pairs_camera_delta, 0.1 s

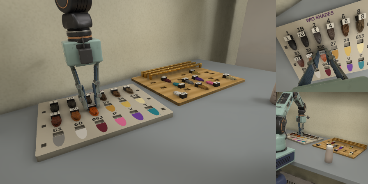R -147 27 531, 4 92 40, 89 -21 40, 24. Base. Camera 275, -4 -92 -40

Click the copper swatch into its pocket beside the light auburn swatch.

position x=+0 y=-1 z=-1 grip=+12
